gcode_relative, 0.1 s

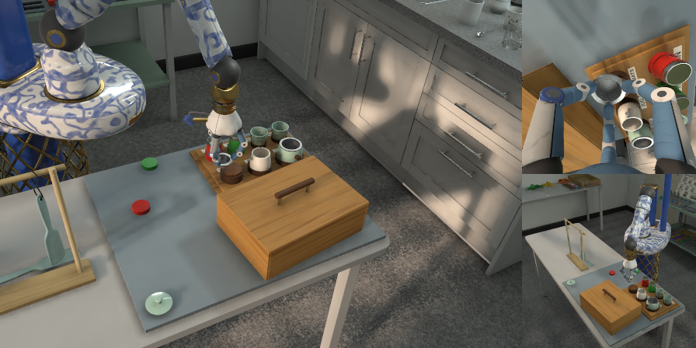R 498 49 128, 0 0 -100, 0 100 0, 41, tips 0 -29 146, 26 15 146, -24 13 146. Base. Camera 997 -916 979, -28 71 -64, 91 42 6

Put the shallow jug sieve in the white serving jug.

G91 G1 X12.7 Y20.1 Z2.2 A0.0 B0.0 C0.0 S26.4
